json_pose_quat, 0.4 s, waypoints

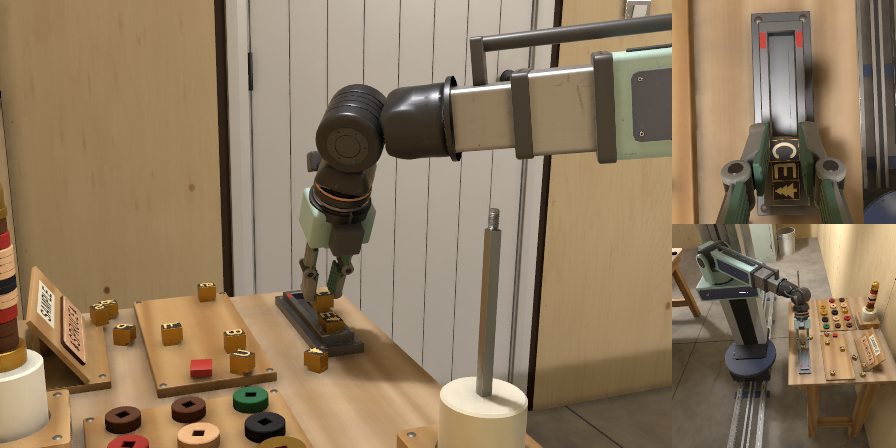R 476 443 844, 46 0 -89, 0 -100 0, 21. Base. Camera -353 719 1140, 91 -32 -24, -33 -94 0
{"arm": {"position": [0.476, 0.443, 0.844], "rotation": [0.000, -0.972, -0.002, -0.235], "gripper": 0.021}, "base": [0.000, 0.000, 0.000]}

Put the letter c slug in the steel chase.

{"arm": {"position": [0.475, 0.444, 0.831], "gripper": 0.000}}
